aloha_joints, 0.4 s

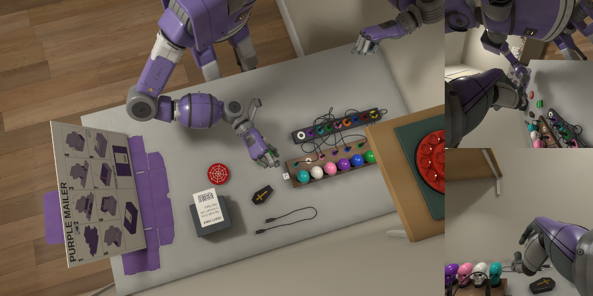R joints 27 53 -50 122 -58 -58 137, 484 -185 143, 81 33 -49, 59 -50 63, 10, tips 18 29 107, 18 65 108, 6 43 74, -10 41 66. L joints 52 55 -14 109 124 -89 -98, 394 173 278, 30 -56 -78, 65 71 -26, 0, tips 35 -65 102, 21 -42 64, 5 -40 64, -10 -38 58. Torso joints 466. Base. Camera 534 -462 1181, -18 15 -97, 60 80 1
[0.906, 0.954, -0.243, 1.906, 2.159, -1.561, -1.717, 0.00, 0.035, -0.065, 0.102, 0.021, -0.042, 0.064, 0.005, -0.040, 0.064, -0.010, -0.038, 0.058, 0.478, 0.932, -0.880, 2.126, -1.016, -1.016, 2.389, 0.10, 0.018, 0.029, 0.107, 0.018, 0.065, 0.108, 0.006, 0.043, 0.074, -0.010, 0.041, 0.066, 0.466, 0.000, 0.000, 0.000]

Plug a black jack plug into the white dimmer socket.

[0.965, 0.864, -0.330, 1.923, 2.047, -1.464, -1.599, 0.00, 0.034, -0.066, 0.102, 0.021, -0.042, 0.064, 0.006, -0.040, 0.064, -0.010, -0.038, 0.058, 0.669, 1.017, -0.880, 2.076, -0.462, -0.938, 2.040, 0.11, 0.018, 0.029, 0.107, 0.018, 0.065, 0.108, 0.006, 0.043, 0.075, -0.010, 0.040, 0.065, 0.466, 0.000, 0.000, 0.000]
